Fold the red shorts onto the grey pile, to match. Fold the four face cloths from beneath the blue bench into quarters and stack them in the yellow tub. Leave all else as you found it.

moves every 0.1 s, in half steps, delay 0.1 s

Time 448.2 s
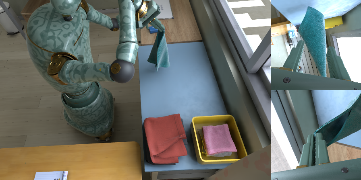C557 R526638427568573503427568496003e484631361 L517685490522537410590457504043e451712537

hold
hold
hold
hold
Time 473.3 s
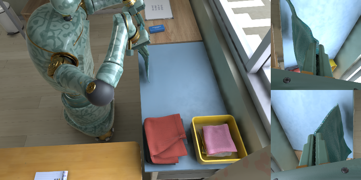C557 R508661410542590512410543496003e467627335 L505661462543587475590457504003e481655534

hold
hold
hold
hold
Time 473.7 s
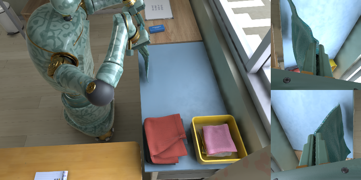C557 R508661410542590512410543496003e467627335 L505661462543587475590457504003e481655534

hold
hold
hold
hold
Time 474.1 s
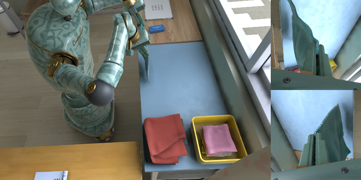C557 R508661410542590512410543496003e467627335 L505661462543587475590457504003e481655534

hold
hold
hold
hold
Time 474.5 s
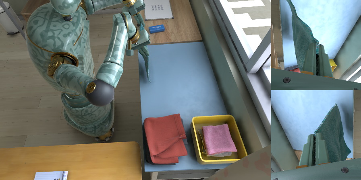C557 R508661410542590512410543496003e467627335 L505661462543587475590457504003e481655534

hold
hold
hold
R484506495500500504500 L482508495500500504500
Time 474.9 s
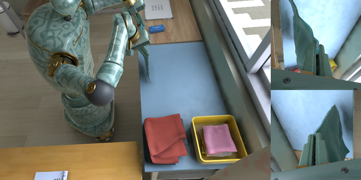C557 R508661410542590512410543496003e467627335 L505661462543587475590457504003e481655534

R468514491500500508500 L468514491500500510500
R458518486500500510500 L458518488502502512500
R458518486500498512500 L458516488502502512500
R460518488500498512500 L460518488500500512500
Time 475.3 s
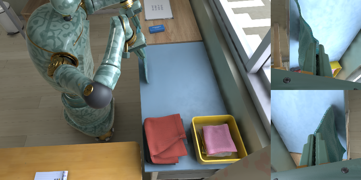C557 R502664408538592512408538496003e466627333 L499664461538589475592462504003e480654535

R462520491500500512500 L462520489500500512500
R472538493500500510500 L472538493500500510500e502528496
R486558495498500508500 L486558497500500508500e500556498
R494572498498500508500 L494570498500500508500
